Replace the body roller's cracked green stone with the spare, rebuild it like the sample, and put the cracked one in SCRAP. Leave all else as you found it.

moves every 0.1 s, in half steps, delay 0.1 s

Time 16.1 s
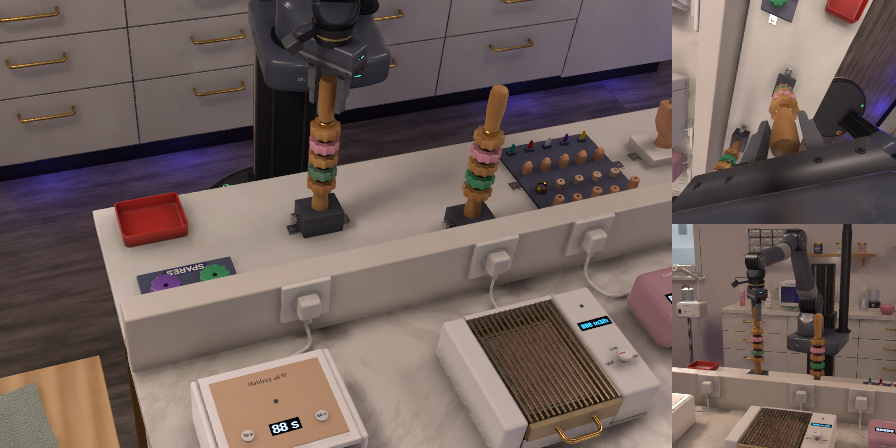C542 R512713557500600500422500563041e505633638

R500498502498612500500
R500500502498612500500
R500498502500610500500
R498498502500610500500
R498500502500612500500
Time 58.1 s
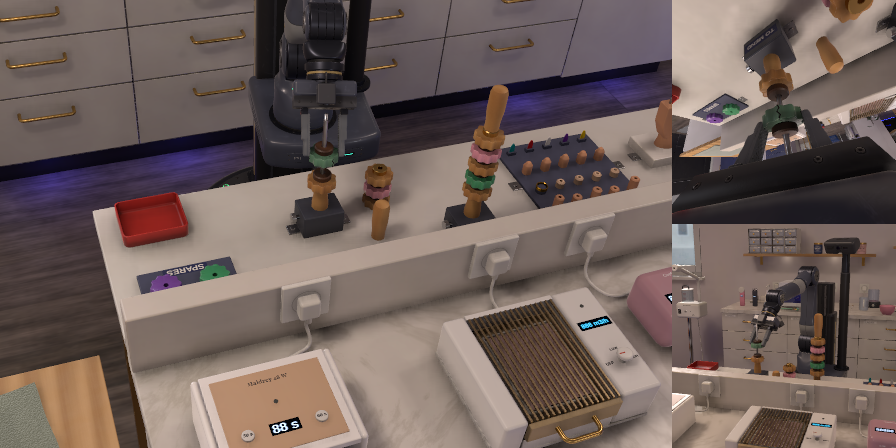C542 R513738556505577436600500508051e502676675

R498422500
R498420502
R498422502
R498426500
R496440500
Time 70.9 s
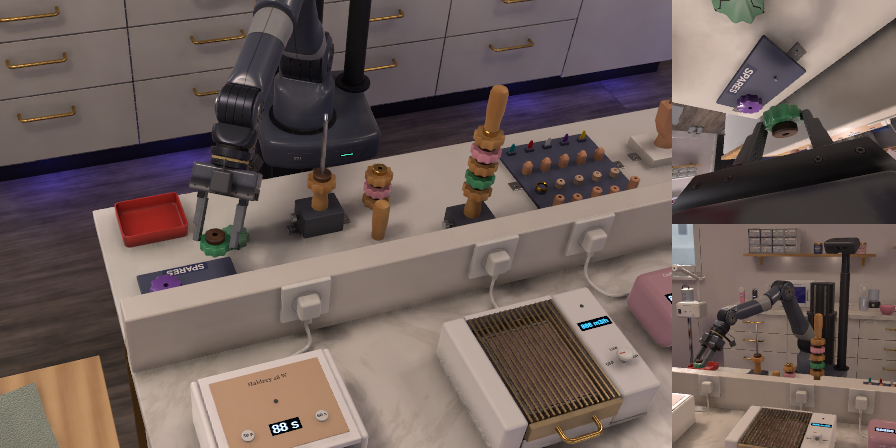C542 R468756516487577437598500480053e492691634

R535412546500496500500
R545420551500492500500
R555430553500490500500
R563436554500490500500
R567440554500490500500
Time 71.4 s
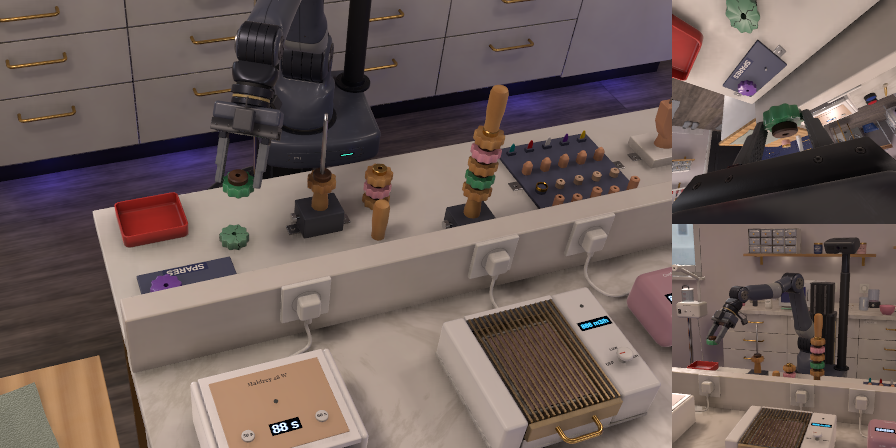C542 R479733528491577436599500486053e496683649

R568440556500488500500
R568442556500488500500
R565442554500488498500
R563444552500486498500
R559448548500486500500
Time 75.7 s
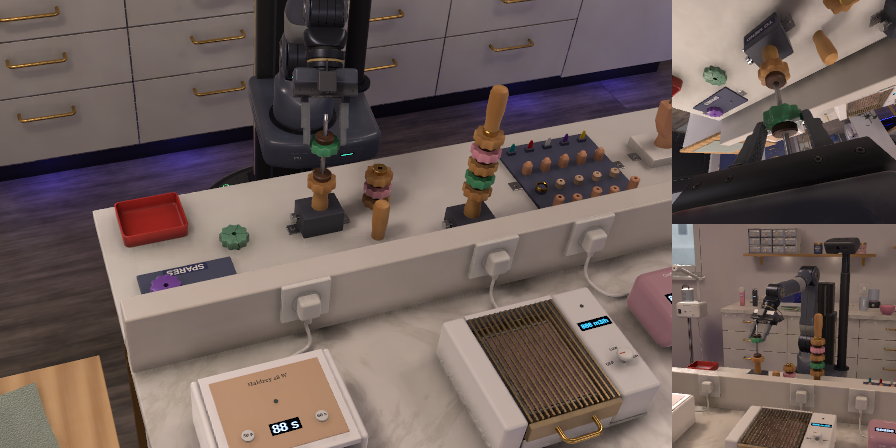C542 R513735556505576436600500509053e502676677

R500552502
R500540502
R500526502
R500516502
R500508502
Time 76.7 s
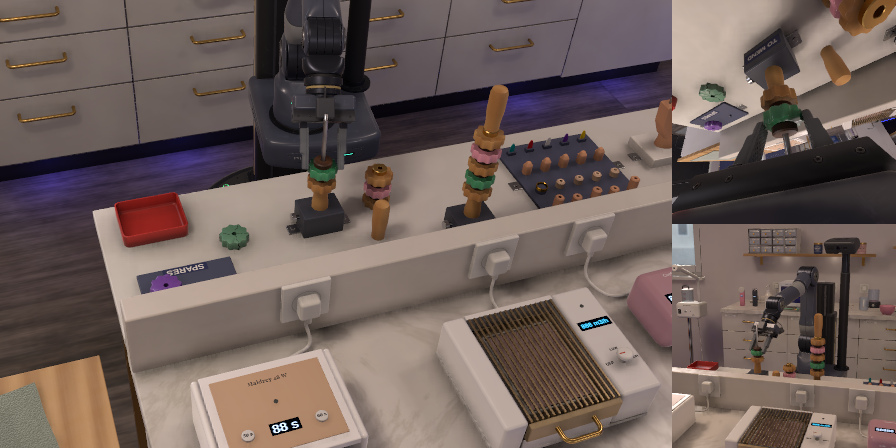C542 R513747556505577436600500509057e503676673

R498500500
hold
hold
R500498502
R499498512
R498500526
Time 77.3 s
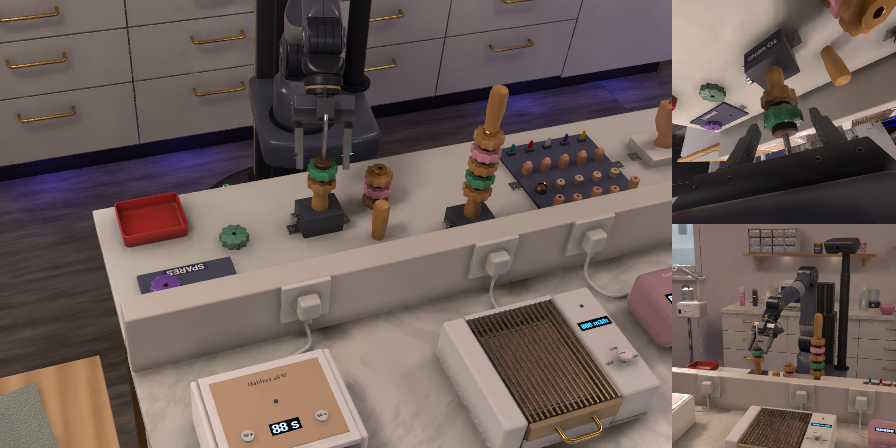C542 R513747556505577436600500509072e503676674

R501502546
R508506566500496500500
R527512577500490500500
R545522577500486500503
R559530577500482500500
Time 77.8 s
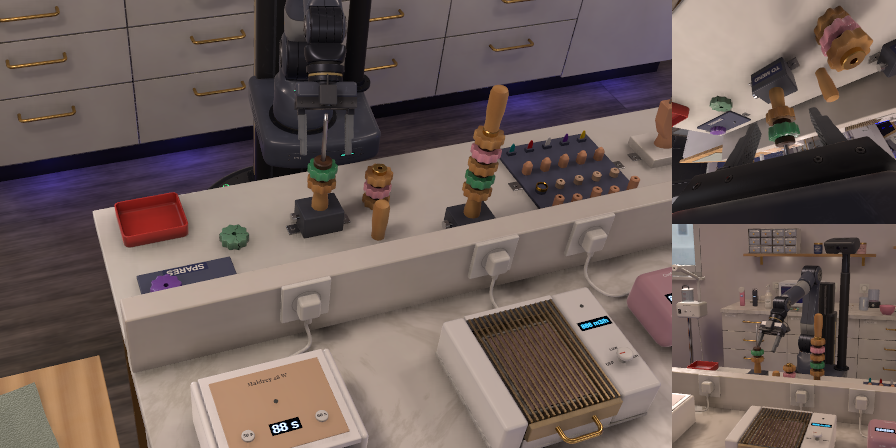C542 R515749570508576436599500512072e501676686

R566532570502478500500
R564530564502478500500
R555526553500482498500
R540520540500486498500
R523512523502490500500
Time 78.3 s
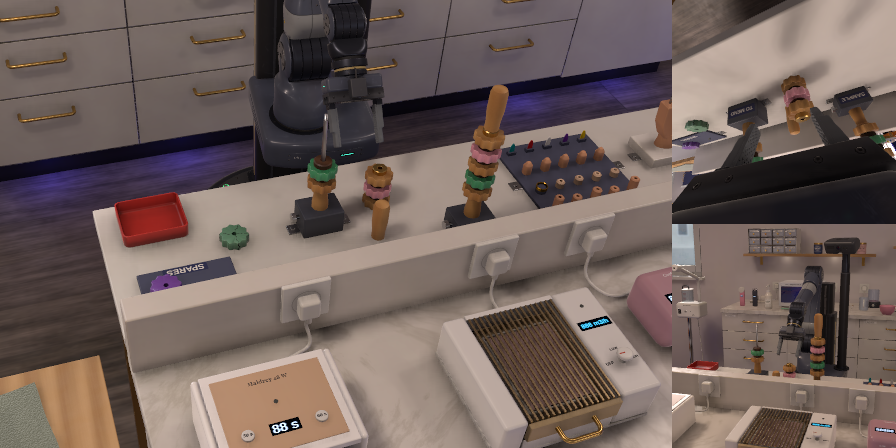C542 R532757588519576438596500529075e497677698

R511504509
hold
hold
R498500500
hold
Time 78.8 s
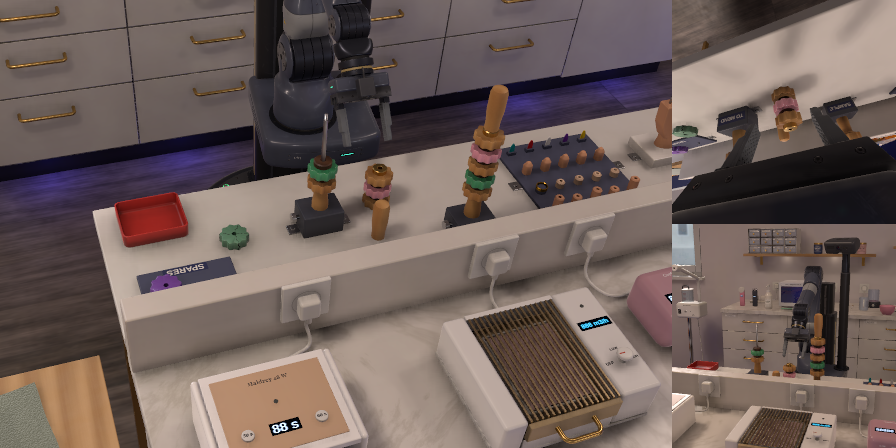C542 R535758591521577440594500534075e497677699

R502506496
R503514488
R507528478
R510538469
R512544465
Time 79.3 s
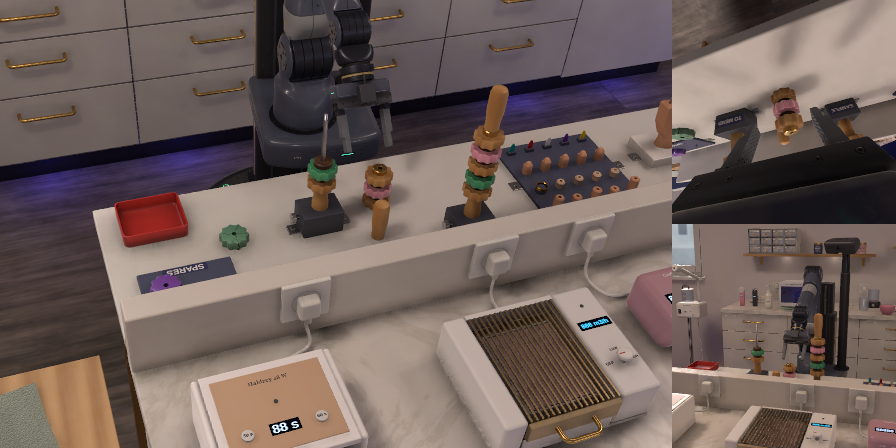C542 R536762589521577440594500533075e498676694

R512546465
R512546465
R512544467
R508536471
R507528476
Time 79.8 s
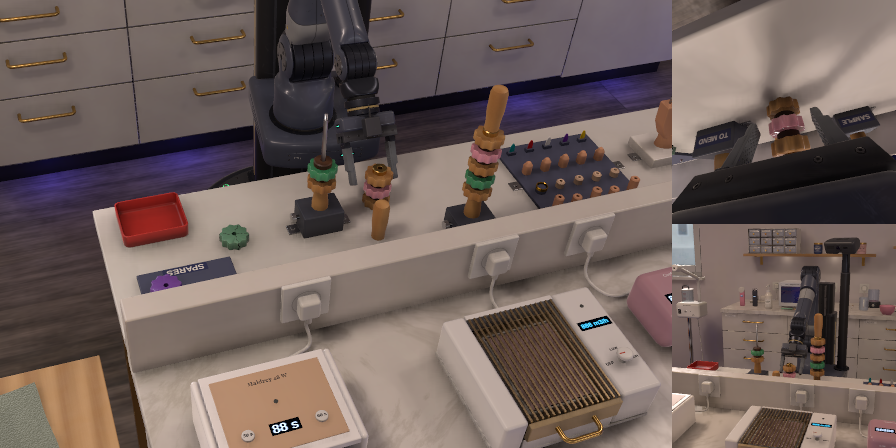C542 R539774579521577440594500533075e504676676

R505520482
R503516488
R502508494
hold
hold
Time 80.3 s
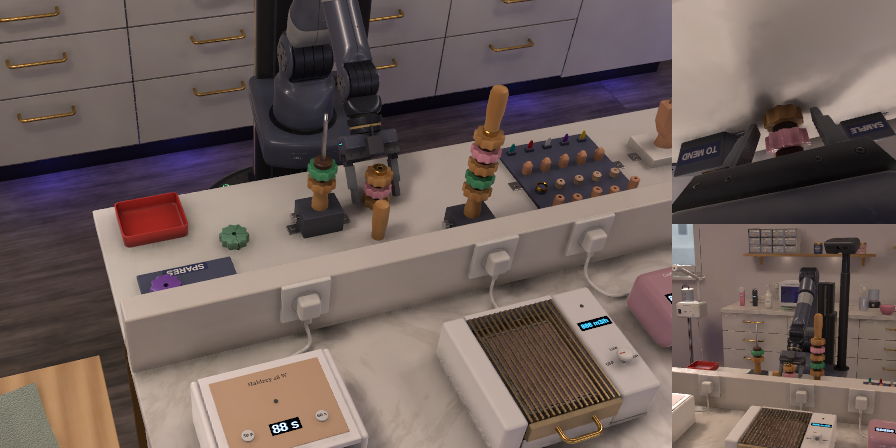C542 R541780575521577440594500533075e507677668

R500498500500500500460
R500498500500500500460
R498500502500500500460
R498500502500500500460
R498500500500500498460
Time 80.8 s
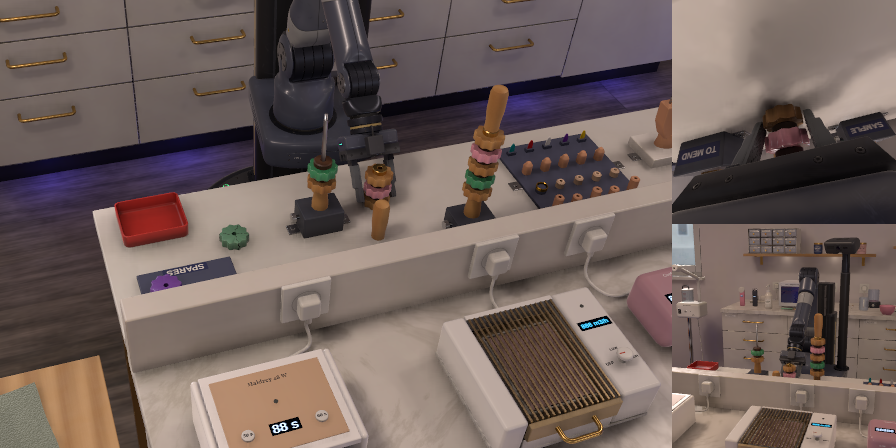C542 R541780575521577440594500533052e507677668

R500498500500500498490
R500500500500500500490
R500500500500500500490
R500498500500500500500
hold
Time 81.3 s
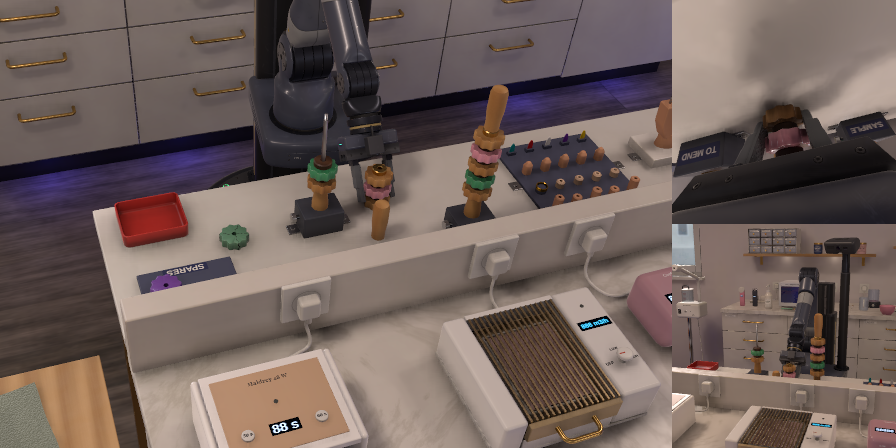C542 R541780575522577440594500533051e507677668

hold
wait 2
R498492500
R498480500
R498462500
R496448500
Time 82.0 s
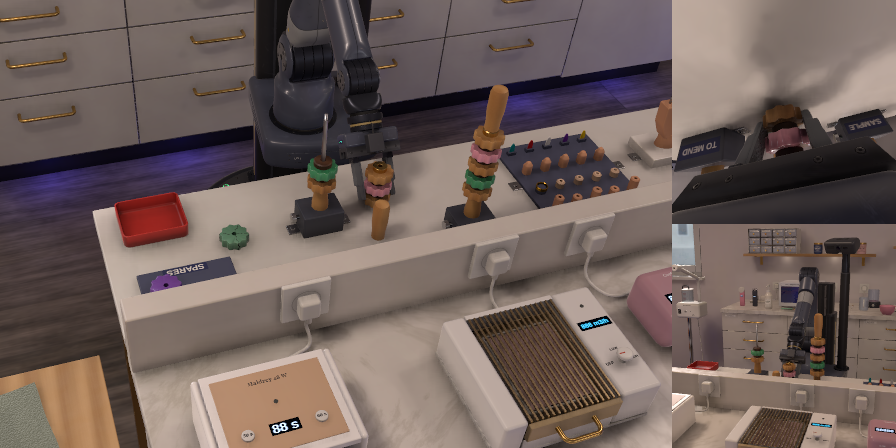C542 R541777575522577440594500534051e507677669

R490430501500502500500
R482416499498504500500
R468408496498508500500
R456402495500512500500
R449402493500514500500
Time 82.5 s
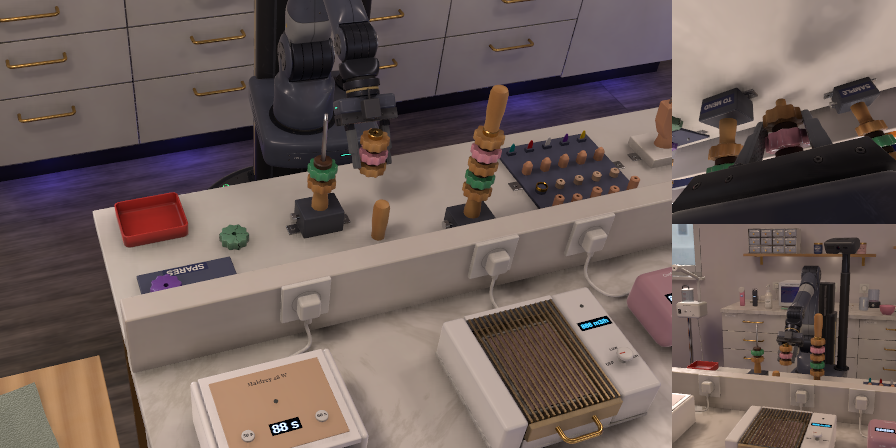C542 R536756574519577438596500530051e502676682

R445404493500514500500
R445402493500514500500
R445402493500514500500
R447406491500514500500
R451414491498512500500
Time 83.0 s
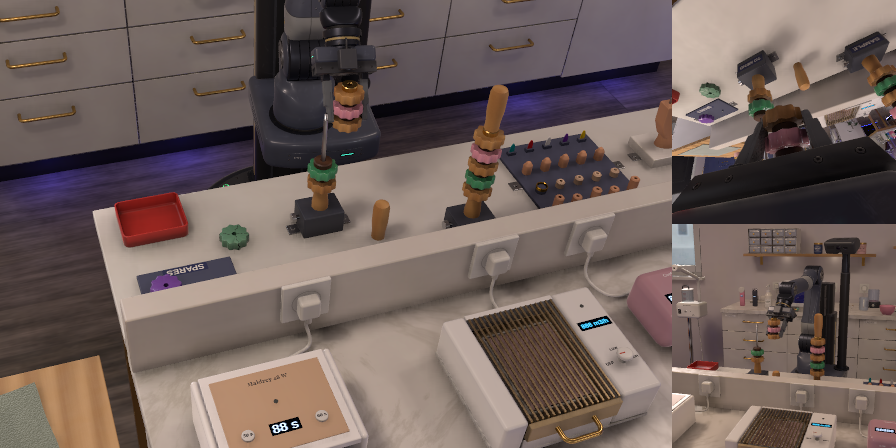C542 R521729572511577437599500517051e500676692

R461430486498510500500
R469444480500508500500
R480460467500506502500
R487470457500504500500
R495484448500502500500
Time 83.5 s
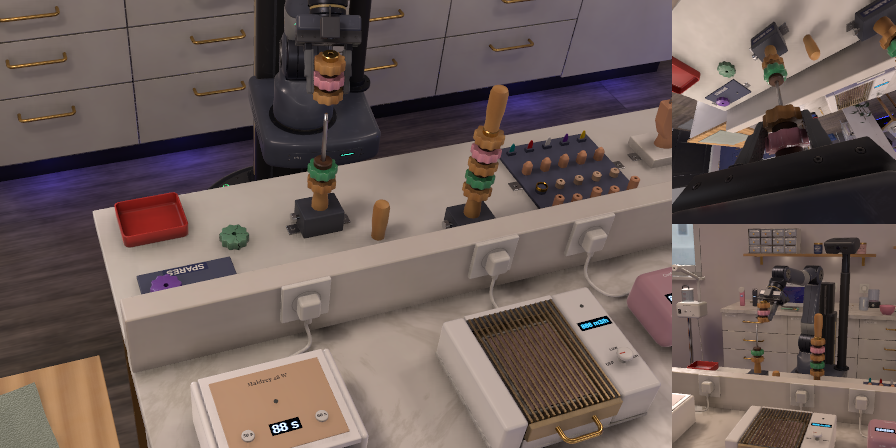C542 R513713566506577436600500509051e501676689

R499492450
R500496462498502500500
R501498476
hold
R500498498
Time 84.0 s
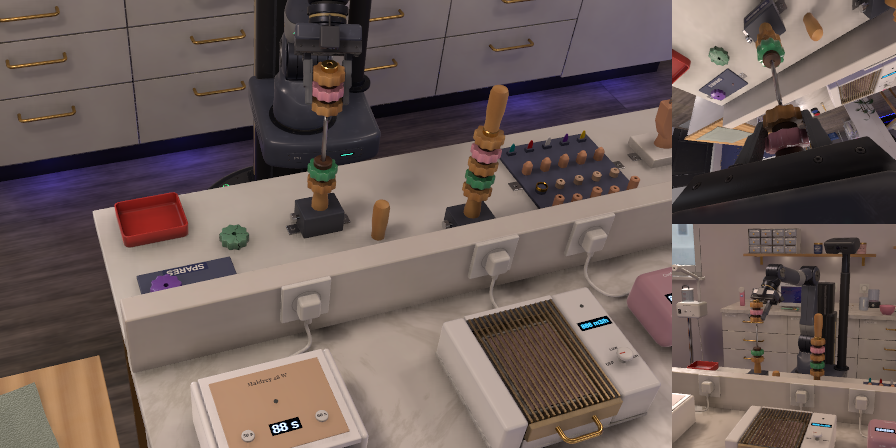C542 R513712556505577436600500508051e502676677

hold
hold
R498506502
R500514504
R500520502
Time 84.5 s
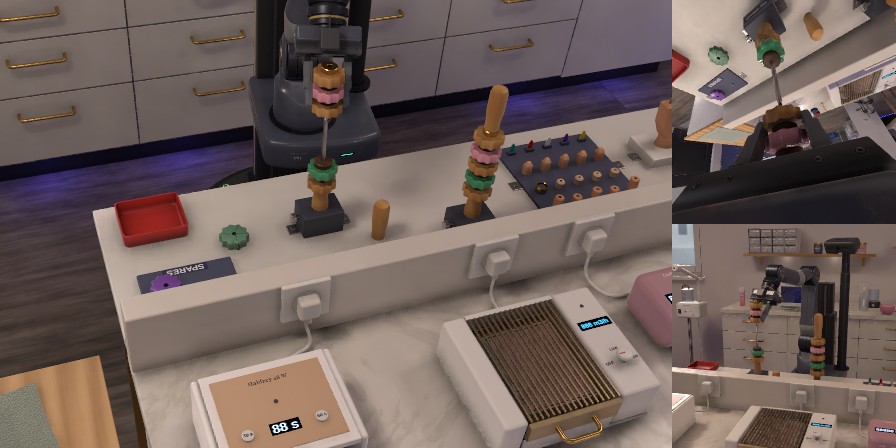C542 R513713556505577436600500508051e502676677

R500524500
R498524502
R498516502
R498508502
hold
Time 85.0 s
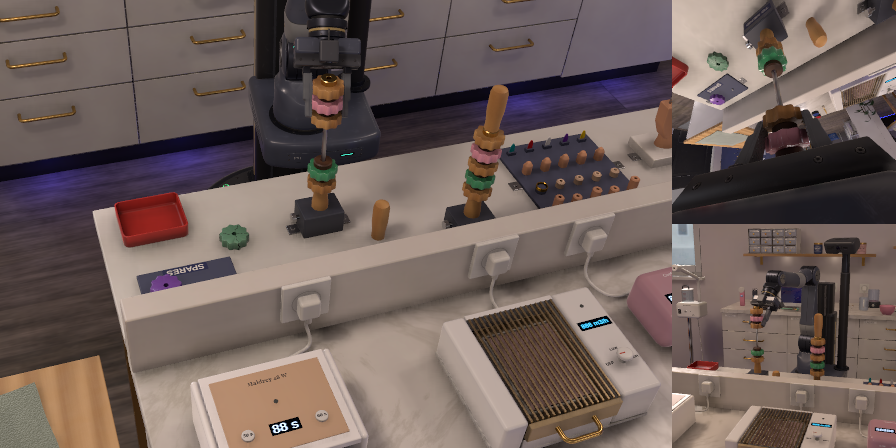C542 R513719556505577436600500508051e502676678

hold
hold
R500510500
R500522500
R500536502500498500500
R500544502
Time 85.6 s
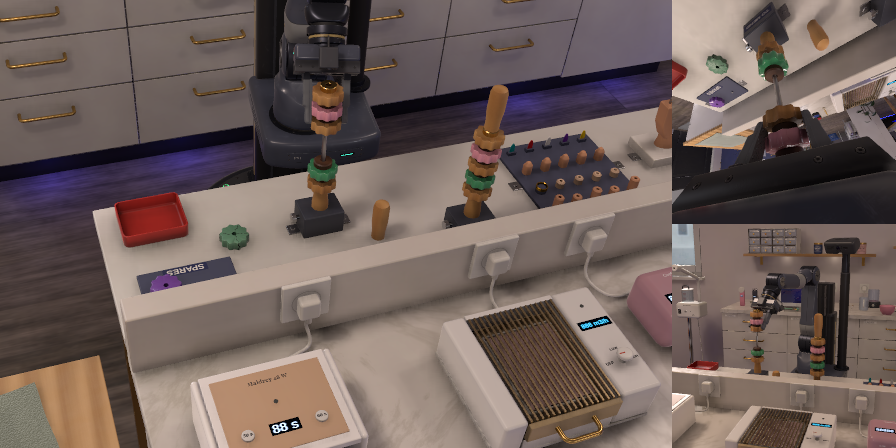C542 R513723556505577436600500508051e502676678

R498550500
R498550500
R500546502
R500540502
R500530502
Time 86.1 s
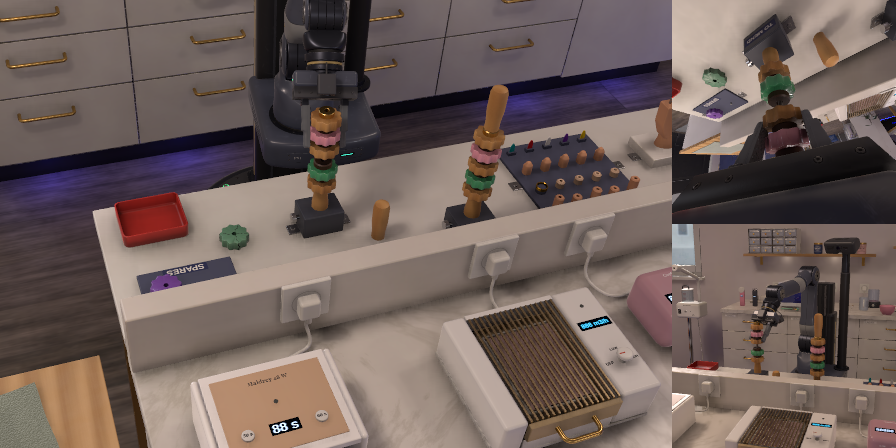C542 R513736556506577436600500509051e502676677

R498518500
R498510500
hold
hold
R500500502500500500521
hold
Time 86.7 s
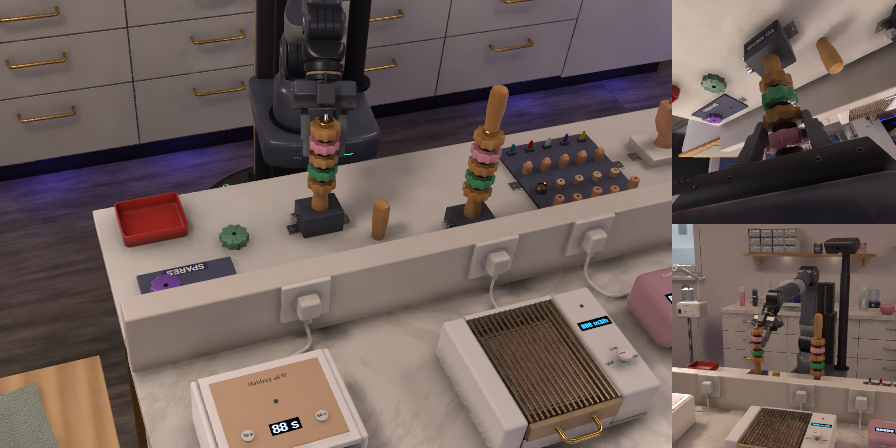C542 R513740556506576436600500509051e502676676

hold
hold
hold
hold
R498494502
R498484508
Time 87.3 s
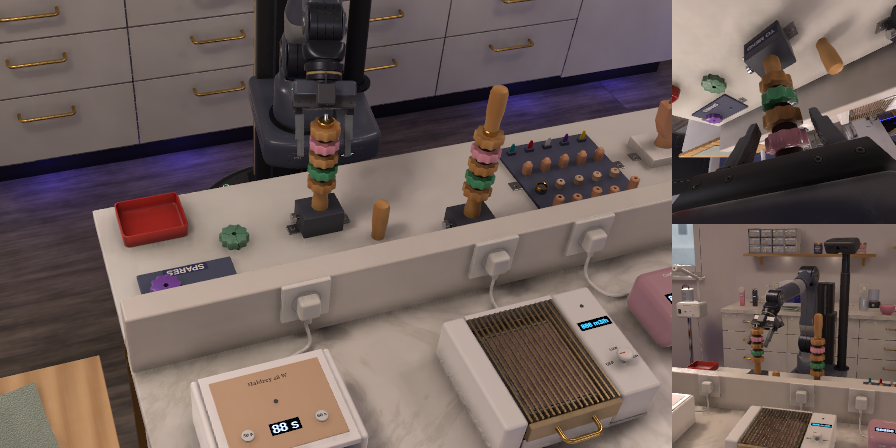C542 R513740556506576436600500509072e502676676

R497466520
R498446534502500500500
R502434540506500500500
R510434539512496501500
R522442529518494503484
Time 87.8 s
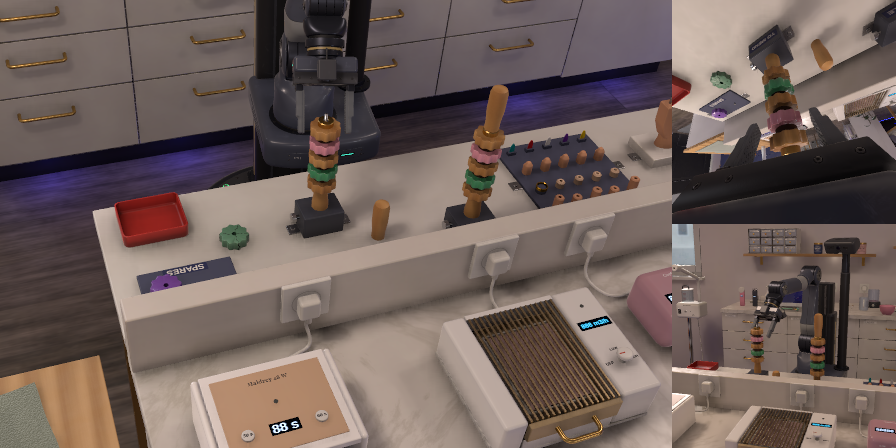C542 R513729562506578437600500509072e502676683

R533456516526492502500
R538474504532490504500
R544486497534490506500
R546492493536490506500
R546492491536490506500
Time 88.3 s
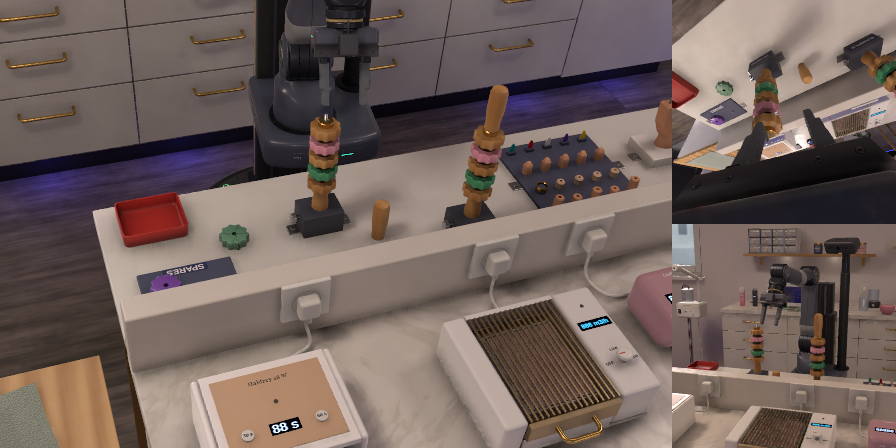C542 R522719566507591459599500517056e504676673

R545496489534490506500
R545504487535490508500
R541520485531492508500
R533538484524494507500
R525558480518496503500
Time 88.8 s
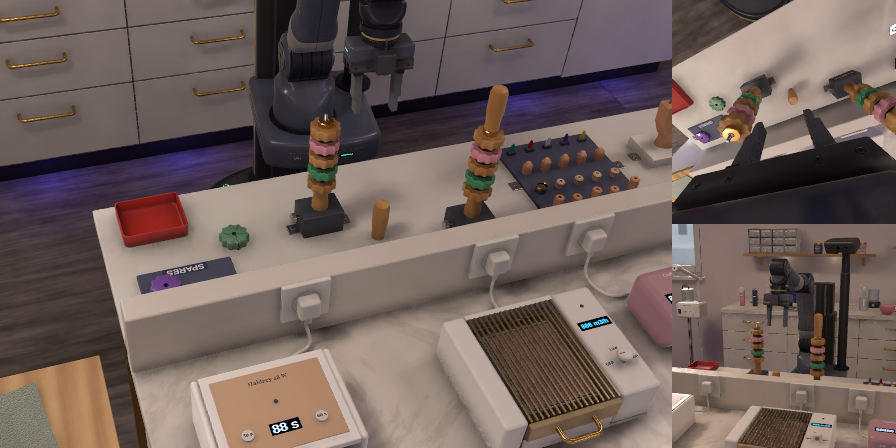C542 R534720563502600491597501526056e512684647

R519580475510496501500
R512594473504498500500
R508600473
R506596474500500500500
R507586476
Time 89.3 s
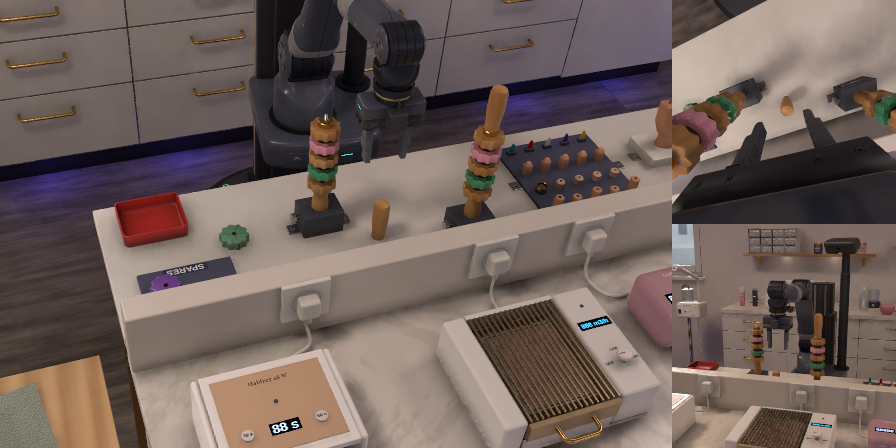C542 R540742556500600500596500528056e515690637

R505566482
R501542490
R500522496
hold
hold
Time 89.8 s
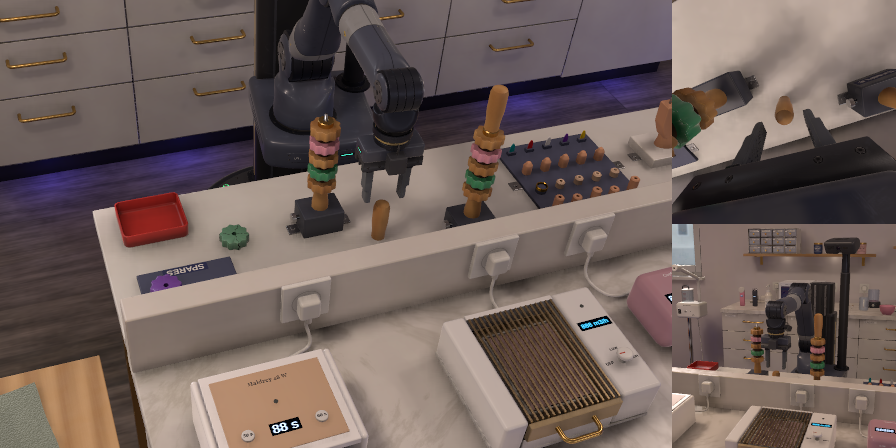C542 R541758552500600500596500528056e517693632

hold
hold
R498510500
R498524500
R498542502
R500552502
